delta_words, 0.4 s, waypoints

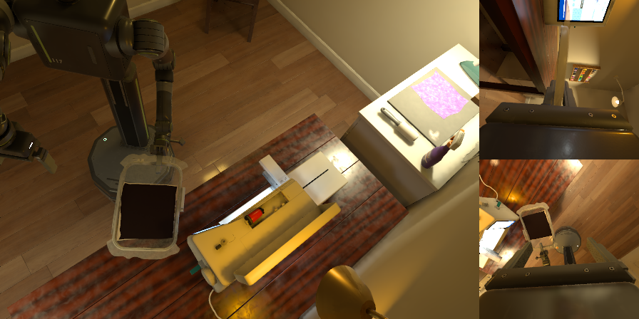R -394 734 331, 0 100 0, -99 0 13, 110. L -163 1272 575, -1 8 -100, -1 -100 -8, 12. Camera 1371, 13 88 45, 99 -14 0

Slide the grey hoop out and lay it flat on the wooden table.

R right 1 up 1 L left 15 down 7 near 152 tipaway 1 cw 3 close 12
